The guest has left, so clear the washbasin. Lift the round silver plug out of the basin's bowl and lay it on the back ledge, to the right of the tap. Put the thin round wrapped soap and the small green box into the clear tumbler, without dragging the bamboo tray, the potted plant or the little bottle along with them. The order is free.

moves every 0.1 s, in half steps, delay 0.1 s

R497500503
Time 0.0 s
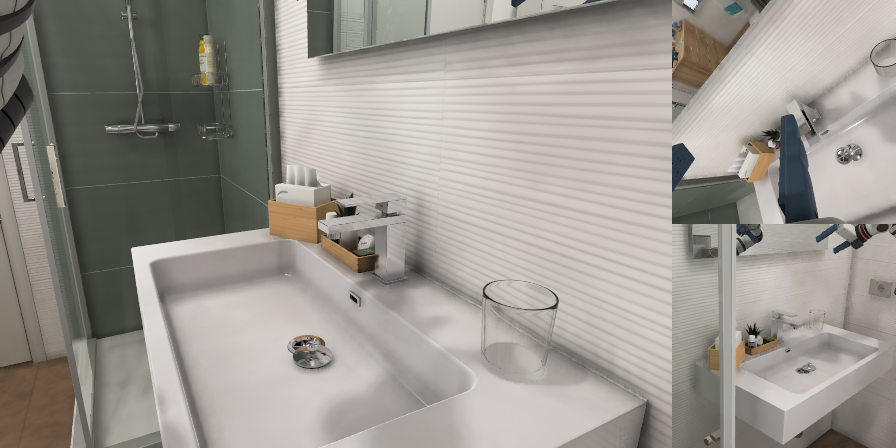C516 R497472387570556543522540411096e469468304

R498502507500498500500
R496508520498492501500
R496520545496484499500
R492536574496472499500
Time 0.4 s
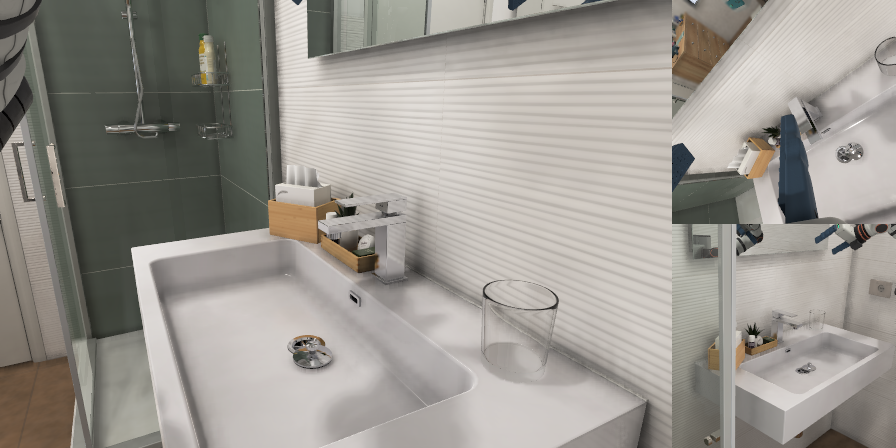C516 R497474391568557547528539412096e471468306

R483556598494462502500
R471574614495452504500
R457588623499444504500
R442600626505440509500
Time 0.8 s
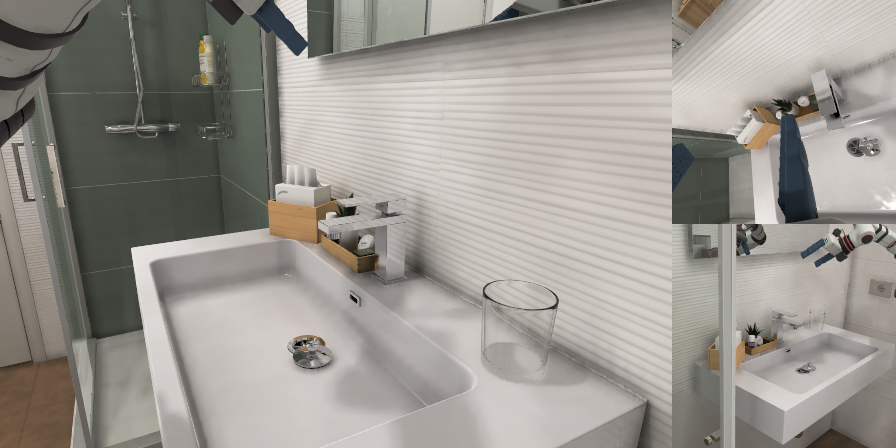C516 R492490414547560565555537425096e480472317

R427608620511438513500
R417608607519438515500
R414600591526444517500e535600543
R418592572533454519500e515568527
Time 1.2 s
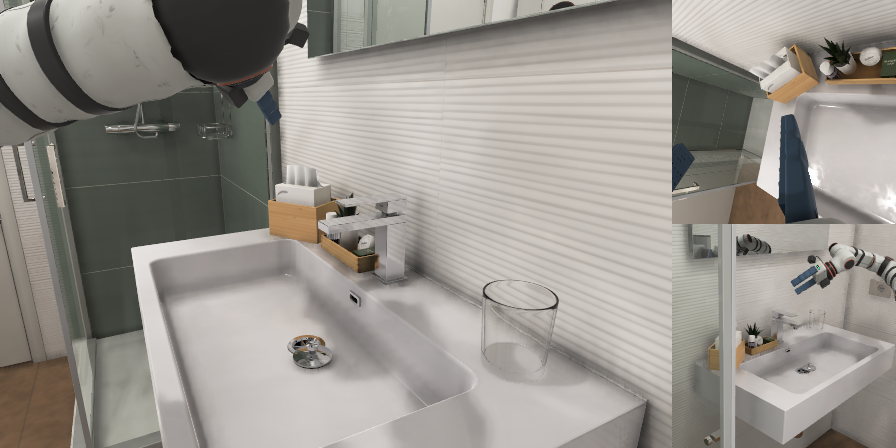C516 R478511435512556582575549456096e489487326

R425584549537464518500
R437574526541474516500
R456564506541486516500e494572489
R471556488538496515500e484572478
